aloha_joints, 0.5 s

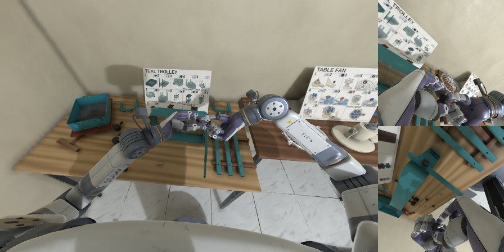R joints 47 45 -45 120 -81 69 -28, 439 -18 271, 0 100 1, -9 1 -100, 10, tips 15 25 124, 16 55 126, 6 45 63, -10 43 56, -22 42 51. L joints 14 33 -30 138 33 -45 102, 440 -1 279, 8 -99 -12, -99 -9 14, 19, tips 16 -28 124, 23 -63 125, 6 -62 125, -10 -40 66, -22 -39 60. Torso joints 631. Base. Head 5 49. Camera 127 6 619, 65 5 -76, 8 -100 0
[0.244, 0.583, -0.529, 2.405, 0.578, -0.781, 1.779, 0.20, 0.016, -0.028, 0.124, 0.023, -0.063, 0.125, 0.006, -0.062, 0.125, -0.010, -0.040, 0.066, -0.022, -0.039, 0.060, 0.828, 0.789, -0.778, 2.095, -1.409, 1.197, -0.492, 0.11, 0.015, 0.025, 0.124, 0.016, 0.055, 0.126, 0.006, 0.045, 0.063, -0.010, 0.043, 0.056, -0.022, 0.042, 0.051, 0.631, 0.000, 0.000, 0.000, 0.082, 0.859]

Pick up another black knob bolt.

[0.244, 0.583, -0.529, 2.405, 0.578, -0.781, 1.779, 0.01, 0.016, -0.034, 0.123, 0.024, -0.057, 0.125, 0.006, -0.056, 0.124, -0.010, -0.040, 0.066, -0.021, -0.039, 0.059, 0.828, 0.789, -0.778, 2.095, -1.409, 1.197, -0.492, 0.00, 0.016, 0.035, 0.122, 0.017, 0.045, 0.123, 0.006, 0.045, 0.063, -0.010, 0.042, 0.056, -0.021, 0.041, 0.051, 0.631, 0.000, 0.000, 0.000, 0.083, 0.859]
